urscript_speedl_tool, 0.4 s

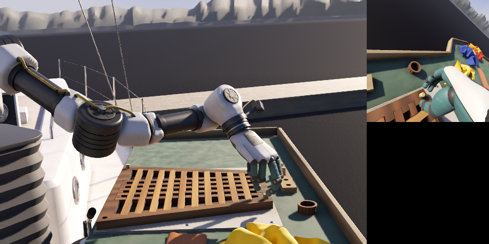R 171 394 1041, 4 100 1, 62 -2 -78, 25, tips 15 27 124, 24 68 125, 7 67 125, -10 41 60, -22 40 54. Base. Camera 448, -1 21 98, 100 5 0

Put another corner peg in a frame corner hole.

speedl(in_tool([0.191, -0.077, -0.038, 0.04, -0.02, -0.83]), a=5)
rq_move(188)
set_thumb([0.000, 0.000, 0.000])
set_index([0.000, 0.000, 0.000])
set_middle([0.000, 0.000, 0.000])
set_ring([0.000, -0.002, 0.004])
set_little([-0.003, 0.002, 0.000])
set_base([0.000, 0.000, 0.000])
